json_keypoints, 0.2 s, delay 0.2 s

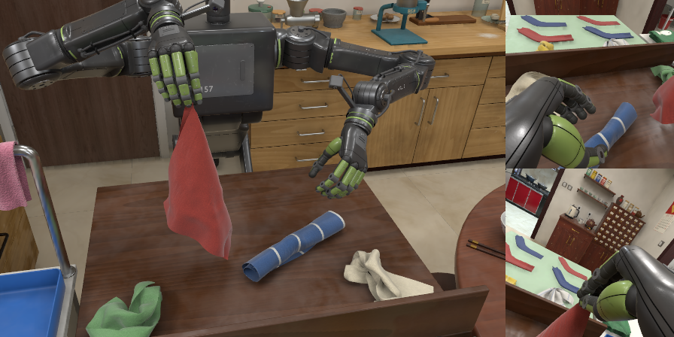R 518 -111 1176, 51 15 -85, 86 -6 51, 0, tips 14 42 124, 22 49 125, 4 49 125, -13 47 122, -27 49 110. L 489 142 954, 0 -67 -75, -100 0 -1, 44, tips 15 -17 124, 21 -76 125, 4 -76 125, -13 -77 122, -28 -79 109. Base. Camera 1238 -160 1496, -82 18 -54, 20 98 1
{"right": {"points": [456.8, -128.6, 1277.2, 509.7, -110.1, 1170.7, 526.9, -111.3, 1180.8], "thumb": [13.8, 42.1, 124.5], "index": [21.7, 48.9, 125.2], "middle": [3.7, 49.3, 125.2], "ring": [-12.9, 47.4, 121.9], "little": [-27.4, 49.3, 109.6]}, "left": {"points": [488.7, 222.5, 1043.8, 457.4, 142.6, 954.1, 521.2, 142.3, 954.7], "thumb": [14.8, -17.4, 124.2], "index": [21.3, -76.1, 125.2], "middle": [3.8, -76.3, 125.1], "ring": [-12.6, -76.5, 122.0], "little": [-27.7, -78.7, 109.2]}, "base": [0.0, 0.0, 0.000]}

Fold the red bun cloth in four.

{"right": {"points": [451.6, -129.6, 1272.9, 510.3, -106.4, 1170.4, 526.8, -111.9, 1180.6], "thumb": [15.9, 52.8, 120.9], "index": [20.6, 42.4, 122.6], "middle": [4.0, 46.7, 124.0], "ring": [-12.8, 47.9, 121.9], "little": [-27.4, 50.2, 109.5]}, "left": {"points": [488.6, 222.8, 1043.8, 457.2, 142.9, 954.1, 521.0, 142.6, 954.8], "thumb": [14.8, -17.2, 124.2], "index": [21.0, -75.3, 125.4], "middle": [3.8, -76.4, 125.0], "ring": [-12.6, -76.7, 122.0], "little": [-27.7, -78.7, 109.1]}, "base": [-0.1, 0.1, 0.000]}
